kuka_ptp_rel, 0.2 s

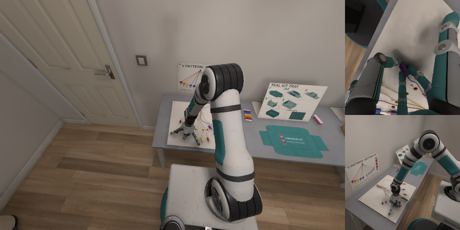R joints -17 44 117 9 23 27, 455 134 835, -10 3 -99, 94 -32 -11, 24, tips 0 -20 145, 108 -35 134, 12 16 145, -12 16 146, -110 -36 131. Torso joints 767. Base. Camera 15 195 1703, 58 6 -81, 10 -100 0

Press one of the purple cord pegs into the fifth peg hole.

PTP_REL {A1 1.19, A2 0.78, A3 -2.26, A4 -0.10, A5 1.78, A6 -0.76}
GRIP(19.0)
SET_thumb({thumb_x 0.0, thumb_y 1.1, thumb_z 0.3})
SET_index({index_x -2.9, index_y 0.3, index_z 1.8})
SET_little({little_x 3.2, little_y 1.0, little_z 2.6})
